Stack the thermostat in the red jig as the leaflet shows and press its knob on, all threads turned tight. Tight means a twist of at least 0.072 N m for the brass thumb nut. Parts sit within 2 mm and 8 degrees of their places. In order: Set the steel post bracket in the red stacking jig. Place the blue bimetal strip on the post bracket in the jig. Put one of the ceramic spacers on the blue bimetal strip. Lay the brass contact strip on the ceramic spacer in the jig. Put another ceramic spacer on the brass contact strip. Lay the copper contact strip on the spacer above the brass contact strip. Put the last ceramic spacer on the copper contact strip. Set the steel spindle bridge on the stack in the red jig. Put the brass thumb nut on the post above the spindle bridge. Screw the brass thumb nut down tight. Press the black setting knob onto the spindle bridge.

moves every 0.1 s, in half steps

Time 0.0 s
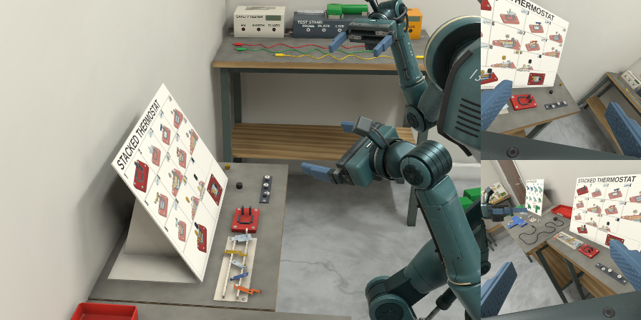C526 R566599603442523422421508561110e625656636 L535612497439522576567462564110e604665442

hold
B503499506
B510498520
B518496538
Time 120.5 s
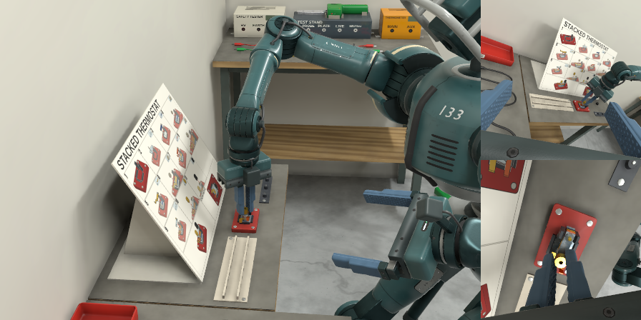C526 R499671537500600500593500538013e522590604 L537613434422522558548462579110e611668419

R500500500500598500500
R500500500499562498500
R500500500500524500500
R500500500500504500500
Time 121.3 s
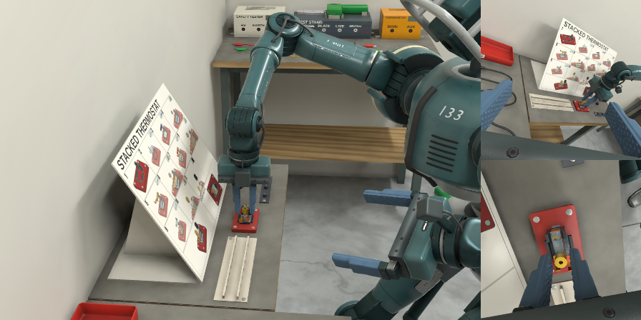C526 R500671537500600500600500491022e523588603 L537613434422522558548462579110e611668419

hold
R500500500500492500500
R500500500500458500500
R500500500500420500500
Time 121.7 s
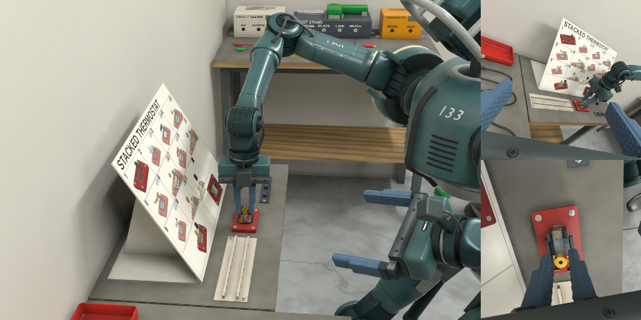C526 R500671537500600500600500504019e523589603 L537613434422522558548462579110e611668419

R500500500500400500500e499508506
R500500500500396500500
R500500500500396500500
R500500500500398500500
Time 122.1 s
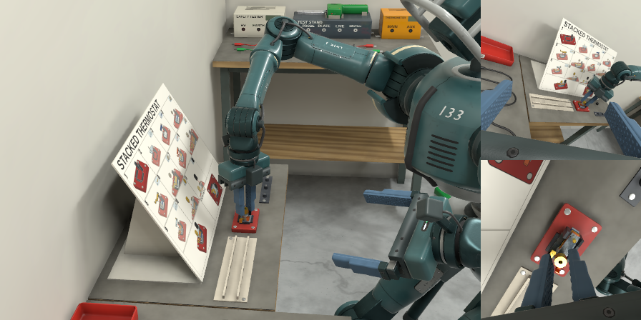C526 R500671537500600500570500571019e522591604 L537613434422522558548462579110e611668419

R500500500500396500500
R500500500500396500500
R500500500498398501500e499506503
R501500502500398500500
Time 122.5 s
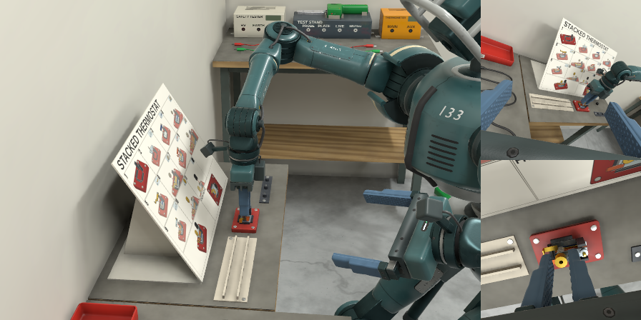C526 R499671537500600500502500600019e522594605 L537613434422522558548462579110e611668419

R501500502500396500500
R500500500500396500500
R499500498500396500500
R500500500500396500500e499504503
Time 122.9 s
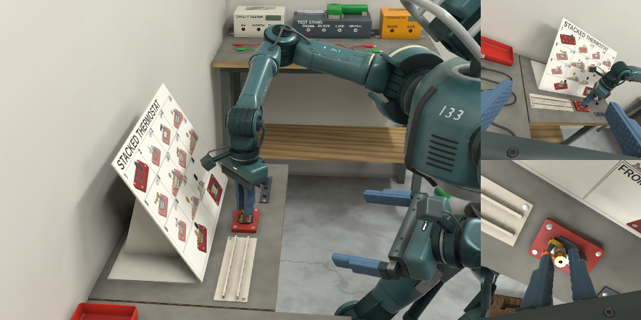C526 R500671537500600500432500573019e521596606 L537613434422522558548462579110e611668419

R500500500500396500500
R500500500498396501500
R500500500500398500500
R500500500500398500500
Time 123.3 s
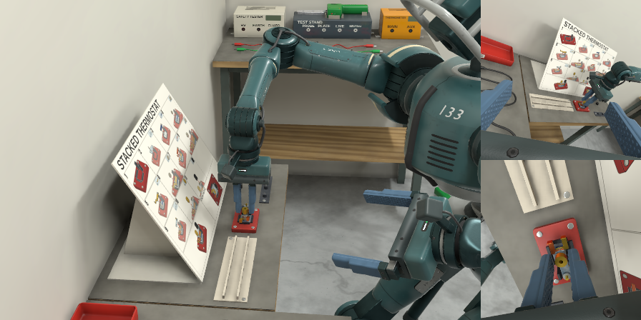C526 R500671537500600500400500505019e521598607 L537613434422522558548462579110e611667419

R500500500500396500500e500502500
R500500500500396500500
R500498500500396500500
R500500500500396500500
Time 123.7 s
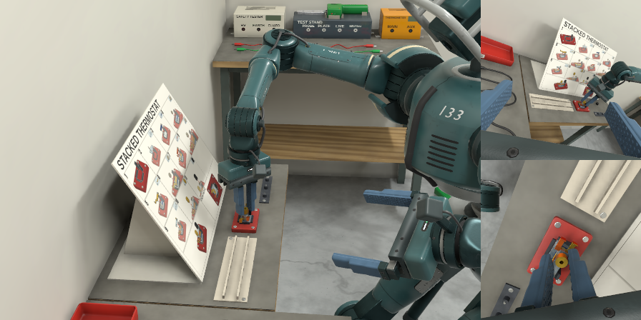C526 R500671537500600500424500435019e521599607 L537613434422522558548462579110e611668419

R500500500500396500500
R500500500500404500500e500500500
R500500500500440500500
R500500500500478500500
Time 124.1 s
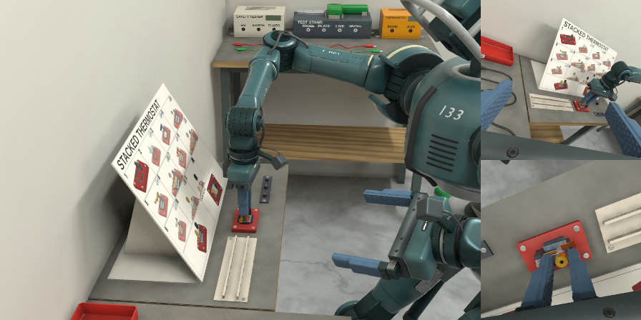C526 R500671537500600500478500402019e521600608 L537613434422522558548462579110e611667419

hold
hold
R500500500500500500490
hold
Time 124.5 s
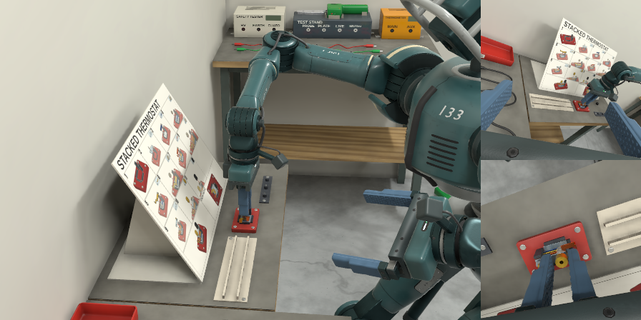C526 R500671537500600500480500402015e521600608 L537613434422522558548462579110e611667419

hold
hold
R500500500500508500500
R500500500500546500496
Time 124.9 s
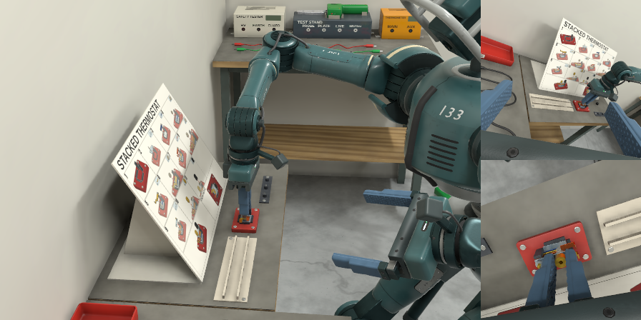C526 R500671537500600500478500402013e521600608 L537613434422522558548462579110e611667419

R500500500500588500504
R500500500500608500500
R500500500500610500500
R500500500500610500500e502488499
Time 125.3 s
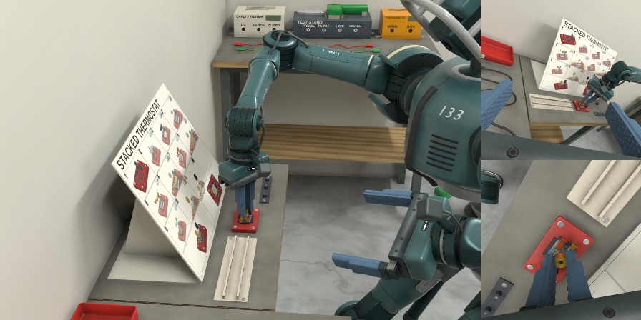C526 R499671537500600500426500433013e521600607 L537613434422522558548462579110e611667419

R500500500500612500500
R500500500500612500500
R500500500500610500500
R500500500500612500500e501486494
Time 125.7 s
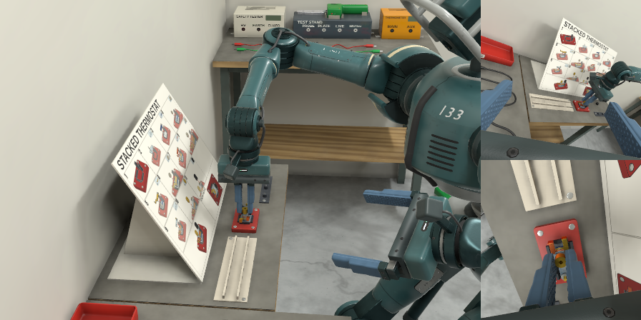C526 R499671537500600500402500518013e521598607 L537613434422522558548462579110e611667419

R500500500500612500500
R500500500500612500500
R500500500500612500500
R502500499500612500500e501488494
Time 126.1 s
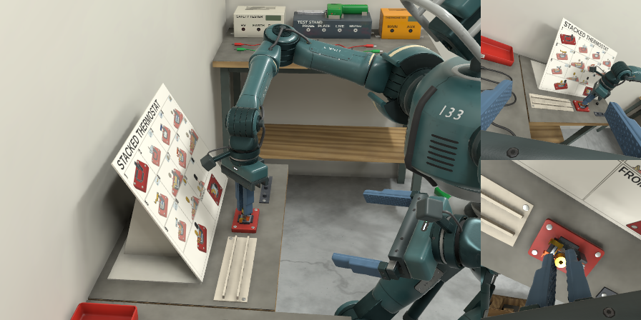C526 R499671537500600500447500585013e522596606 L537613434422522558548462579110e611667419

R502500499500612500500
R500500500500610500500
R500500500499612498500e502488496
R500500500500612500500
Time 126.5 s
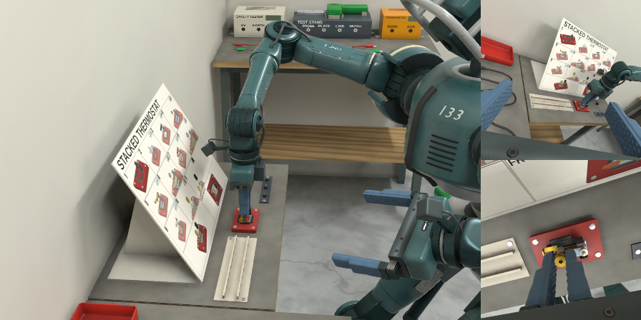C526 R500671537500600500526500597013e522593605 L537613434422522558548462579110e611668419

R500500500500612500500
R500500500500612500500
R500500500500604500500
R500500500500566500500
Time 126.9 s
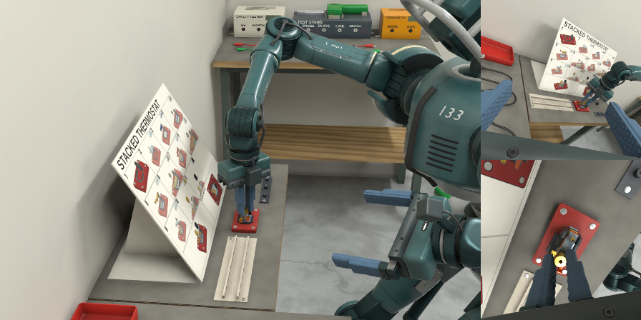C526 R500671537500600500587500549013e522591604 L537613434422522558548462579110e611668419

R500500500500526500500
hold
hold
R500500500500538500500e502488496
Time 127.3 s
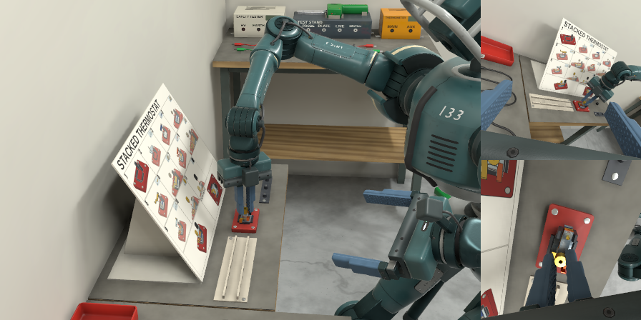C526 R500671537500600500592500538013e522591604 L537613434422522558548462579110e611668419

R500500500500570500500
R500500500500554500500
R501500502500522500500
hold
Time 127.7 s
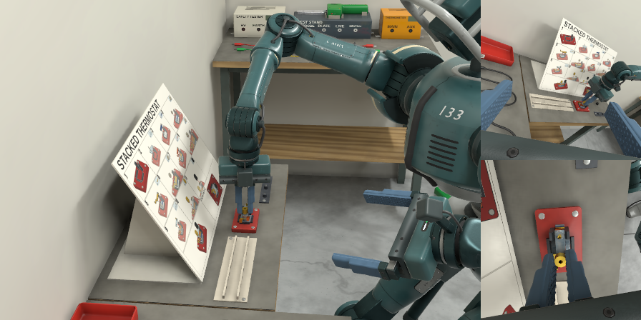C526 R499671537500600500600500505013e523589603 L537613434422522558548462579110e611667419

hold
R500500500500500500510
R500500500500500500506
hold
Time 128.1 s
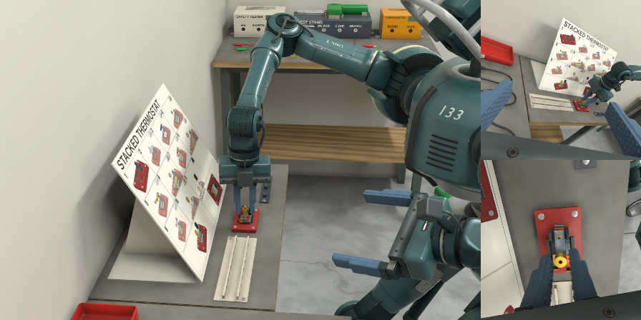C526 R500671537500600500600500504019e523589603 L537613434422522558548462579110e611667419

R500500500
hold
hold
R500500500500454500500
R500500500500406500500
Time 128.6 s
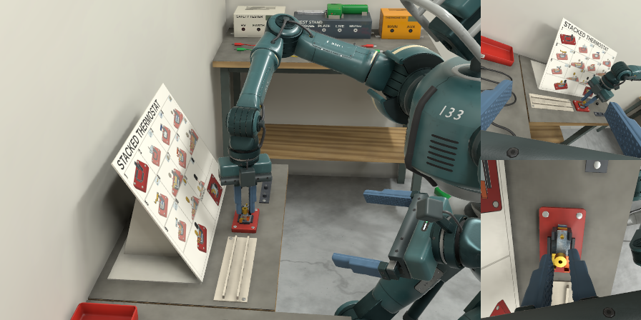C526 R500671537500600500596500527019e523589604 L537613434422522558548462579110e611667419

R500500500500388500500
R500500500500388500500e498510504
R500500500500388500500
R500500500500388500500
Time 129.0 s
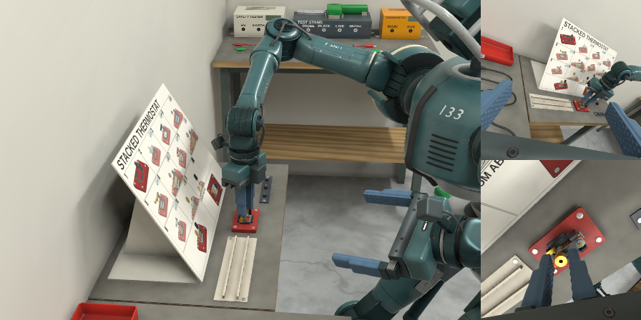C526 R500671537500600499545500589019e522592605 L537613434422522558548462579110e611667419

R500500500501388502500
R500500500501388502500
R500500500500388500500e499508503
R500500500500388500500
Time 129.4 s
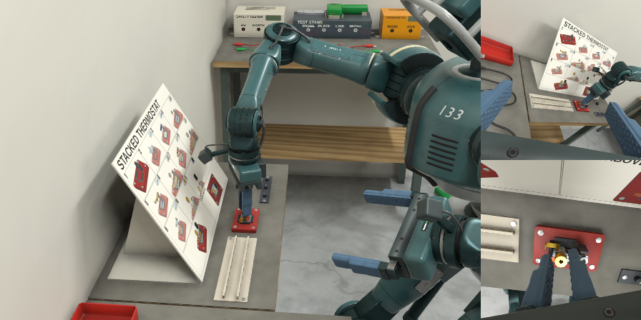C526 R499671537500600500465500594019e522595606 L537613434422522558548462579110e611667419

R500498500500388500500
R501496502500394500500
R499480506498434501500
R497460514493476504506
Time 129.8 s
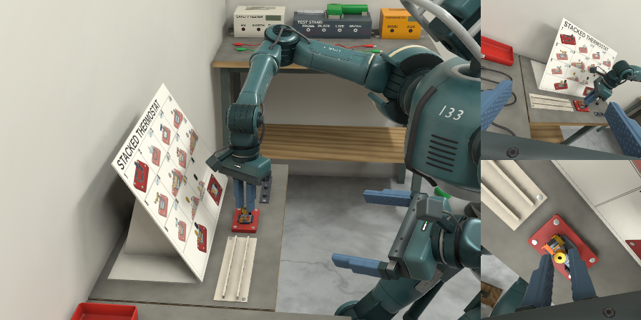C526 R499668538499600499418500557019e522596608 L537613434422522558548462579110e611667419

R494442535485496510500e532478563
R493436558478502517507
R492450570471502522500
R491470573468502521500
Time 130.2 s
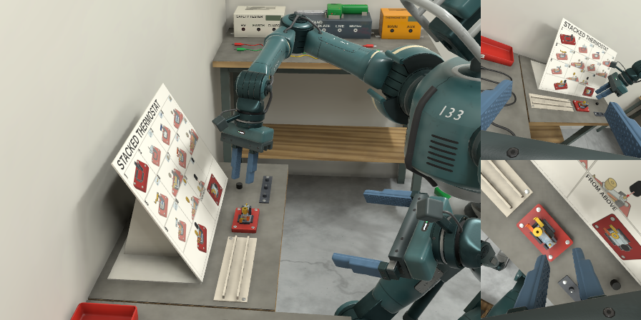C526 R498657550486597481418500557029e532594626 L537613434422522558548462579110e611668419

R490488576470502520500
R490498576471502522500
R492514575469502523500
R491532573470502520500
